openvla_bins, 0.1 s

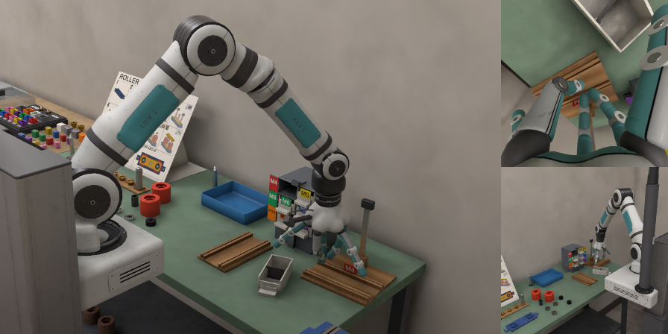R 179 212 1544, 1 89 45, 53 -38 75, 10, tips 0 -13 146, 112 -36 129, 8 11 147, -8 10 147, -113 -36 129. Base. Camera 852, 4 -92 -38

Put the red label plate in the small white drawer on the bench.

141 127 129 130 134 129 17 128 128 128 128 128 128 128 128 128 128 128 128 128 128 128 128 128 128
